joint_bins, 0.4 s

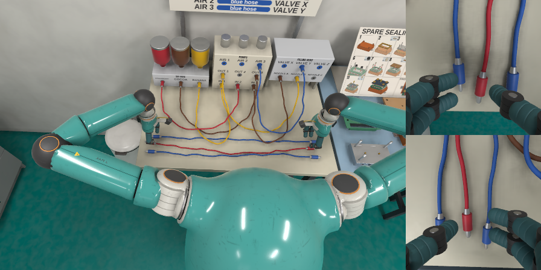R joints 95 94 -68 136 98 -84 60, 363 -277 65, 1 -2 -100, 100 8 1, 31, tips 0 -24 145, 12 23 146, -12 24 147. L joints 73 105 -52 131 98 -79 44, 370 350 52, 3 2 -100, -100 7 -3, 31, tips 0 25 146, 12 -23 147, -12 -24 147. Torso joints 416. Base. Camera -153 159 951, 51 -1 -86, 2 -100 2

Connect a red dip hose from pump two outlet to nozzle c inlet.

121 135 125 132 122 134 137 62 128 128 128 128 128 128 128 128 128 125 133 127 134 127 132 143 64 128 128 128 128 128 128 128 128 128 128 128 128 128
